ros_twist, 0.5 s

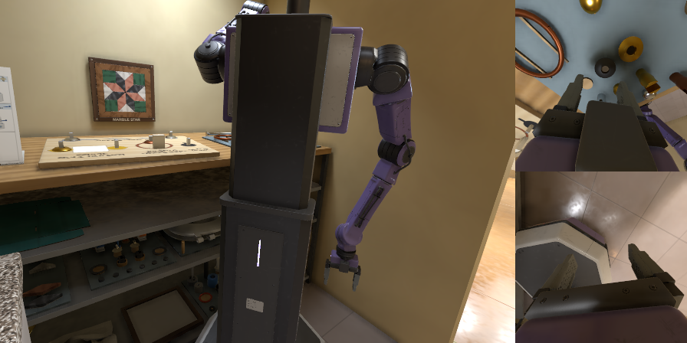R 200 -240 421, 0 0 -100, 0 -100 0, 94. L 551 231 944, 0 0 -100, 10 -99 0, 64. Base. Camera -738 -131 1082, 93 25 -27, 27 -96 7

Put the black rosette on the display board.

right_twist: {linear: {x: 0.000, y: 0.000, z: 0.000}, angular: {x: 0.00, y: 0.00, z: 0.00}}
right_gripper: {position: 0.094}
left_twist: {linear: {x: 0.003, y: -0.005, z: -0.015}, angular: {x: 0.00, y: 0.00, z: 0.00}}
left_gripper: {position: 0.064}
cmd_vel: {linear: {x: 0.000, y: 0.000}, angular: {z: 0.000}}
